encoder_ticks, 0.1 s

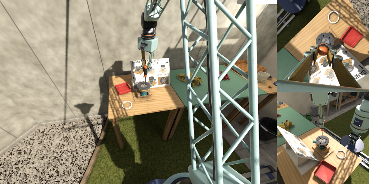R joints 1 33 93 0 54 -133, 827 -16 317, 0 0 -100, 75 66 0, 31. Torso joints 162. Base. Camera 62 195 778, 73 -14 -67, -19 -98 0
2061,2419,3106,2047,2666,540,31,162,0,0,2048

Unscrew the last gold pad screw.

2061,2419,3104,2047,2668,768,22,162,0,0,2048
